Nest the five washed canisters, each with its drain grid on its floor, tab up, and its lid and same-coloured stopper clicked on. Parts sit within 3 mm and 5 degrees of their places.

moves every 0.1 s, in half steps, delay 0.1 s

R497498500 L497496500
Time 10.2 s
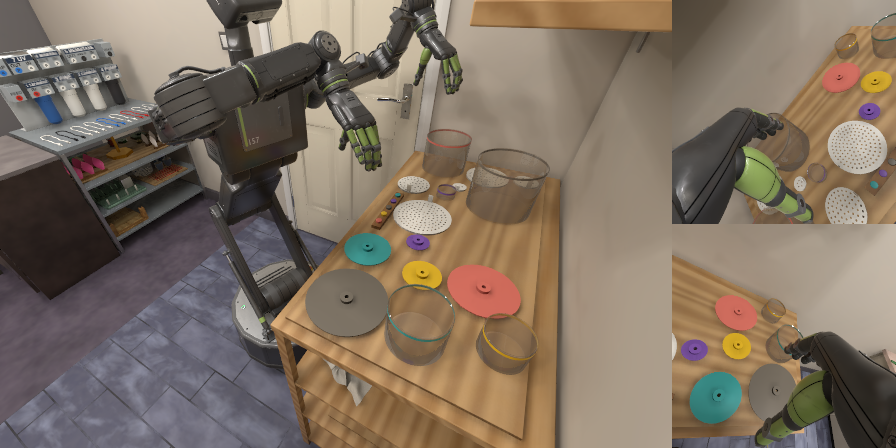C538 R509577412501600500563500422096t515488623i521606624m504606625r487607622l472604602e435539381 L566561484499600500437499578096t515512623i521394624m504394625r487393622l472396602e540559561

hold
R497500506504500499500
R499506513510502499500e500500500
R499510518517504497500
R500512525525506497500e499502499
R503514534534508497500e497502497
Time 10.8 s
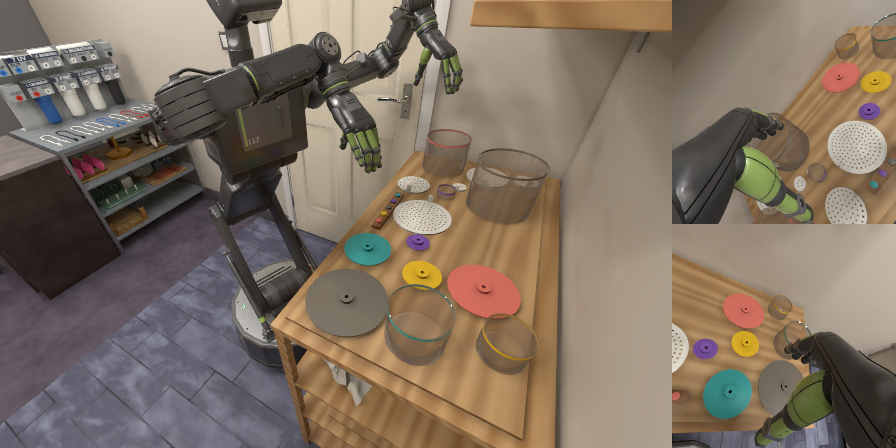C538 R509579416502600510562506422096t515488623i521606624m504606625r487607622l472604602e435540381 L566561484499600500437499578096t515512623i521394624m504394625r487393622l472396602e540559562

R503514542540512497500e496502496
R503514551548516497500e497508494
R503510557555520499500e496508493
R504502564562526500500e494510491
R504492566569530502500e492508491
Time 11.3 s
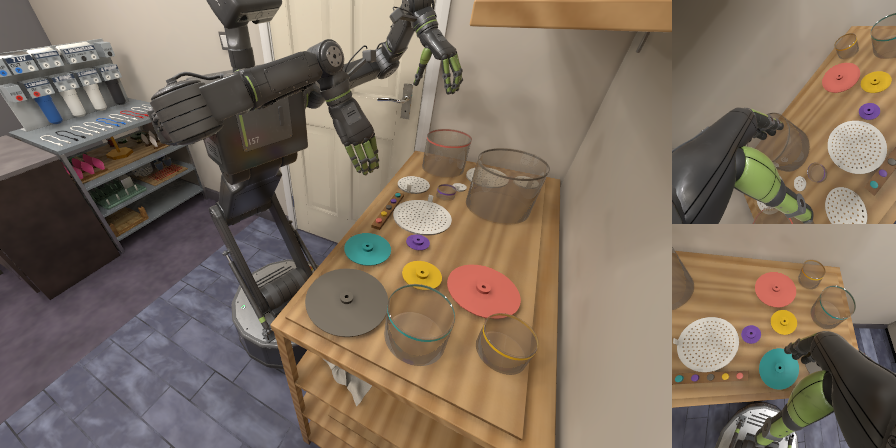C538 R511582430509586550551539423096t515488623i521606624m504606625r487607622l472604602e434541379 L566561484499600500437499578096t515512623i521394624m504394625r487393622l472396602e540559561

R505484568575536505500e492510491
R511472565581542510500e494514491
R517458559588548517500e493514490
R522444548595554522500e490512490
R531432534600558527500e489514489
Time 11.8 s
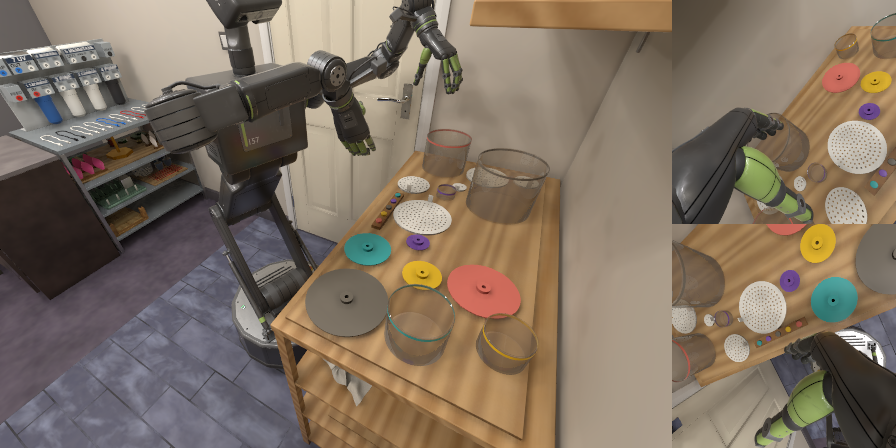C538 R517573449533533589521589459096t515488623i521606624m504606625r487607622l472604602e432544377 L566561484499600500437499578096t515512623i521394624m504394625r487393622l472396602e540559561

R537424514603560533500e489516489
R542418492607562537500e487518487
R547418468612562541500e482520484
R547422445614560541500e482522484
R543430424613560540500e482526484
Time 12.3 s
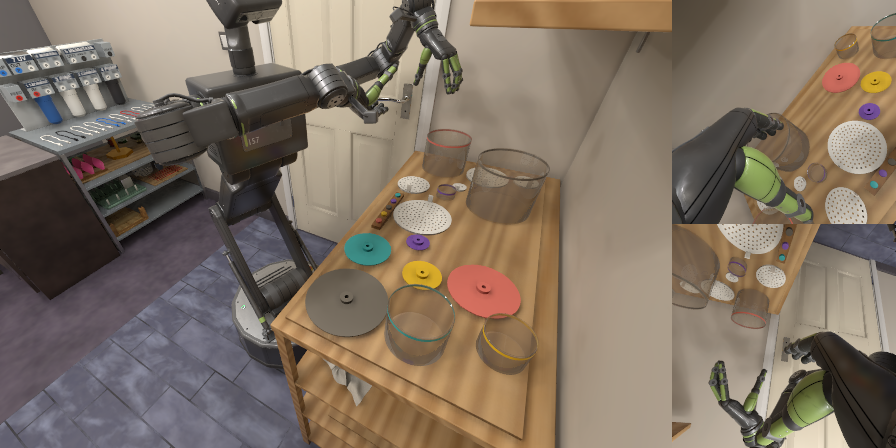C538 R530550446578472555493584553096t515488623i521606624m504606625r487607622l472604602e428548374 L566561484499600500437499578096t515512623i521394624m504394625r487393622l472396602e540559562

R536444405612558539500e477526483
R529464390613556537500e475528483
R520486378610556537500
R510512371609554539500
R499534371606554539500
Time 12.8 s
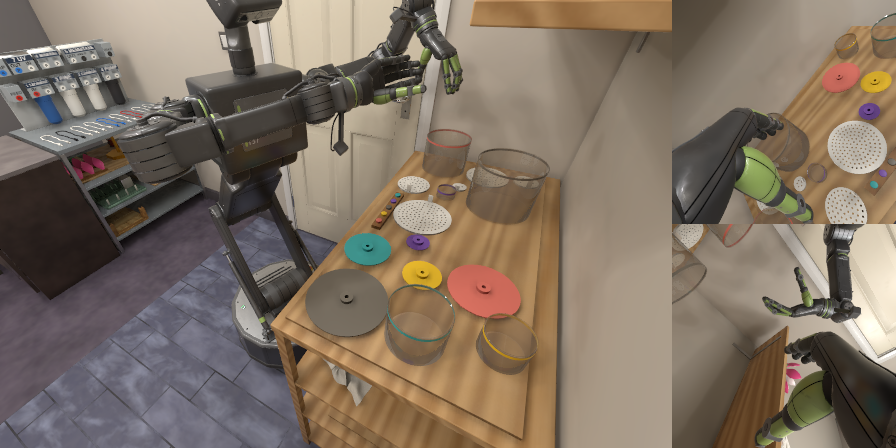C538 R539542414597487478522497598096t515488623i521606624m504606625r487607622l472604602e421553369 L566561484499600500437499578096t515512623i521394624m504394625r487393622l472396602e540559561

R485554377602556537500e473528487
R471568388597556536500e473534487
R455574401589556533500e468528487
R441572415578554530500
R428570428571552529500
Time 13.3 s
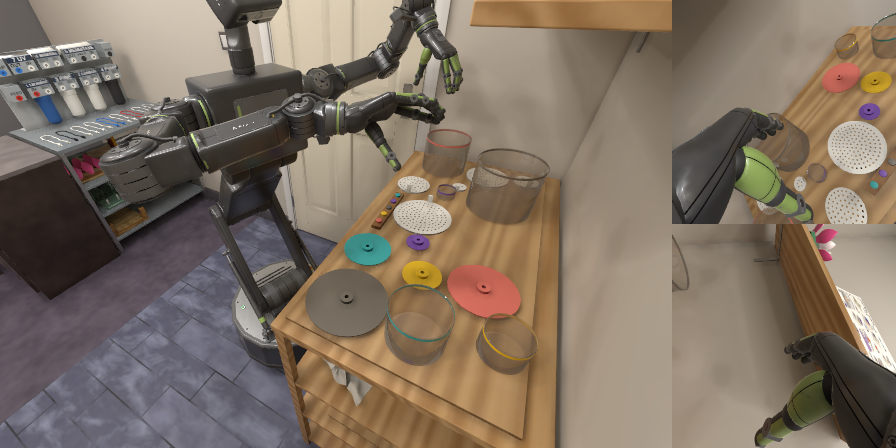C538 R531561383570551450571442541096t515488623i521606624m504606625r487607622l472604602e412560366 L566561484499600500437499578096t515512623i521394624m504394625r487393622l472396602e540559561

R421564440564550527500
R415562454555548527500
R414558464548546526500e470516496
R414552473544544524500e473516496
R417546478541542524500e475512497
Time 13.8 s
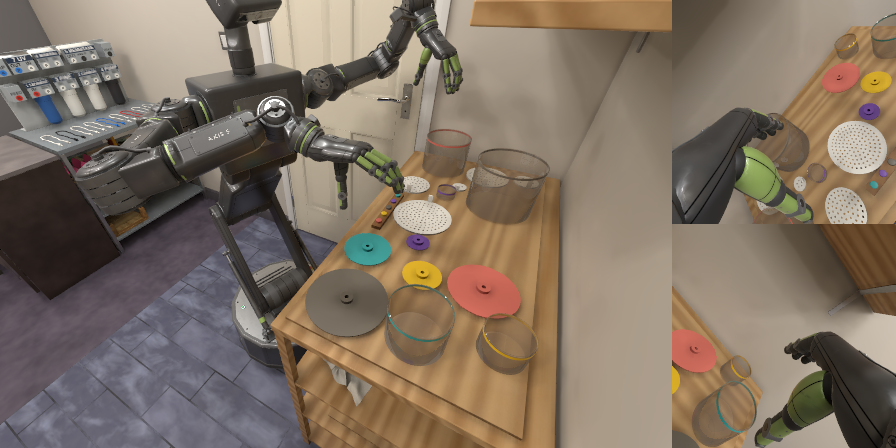C538 R508581370534587466586456474096t515488623i521606624m504606625r487607622l472604602e402564364 L566561484499600500437499578096t515512623i521394624m504394625r487393622l472396602e540559561

R421538483535540521500
R425534487531538520500
R432524491527534518500
R438520494524530516500
R446514497520526514500
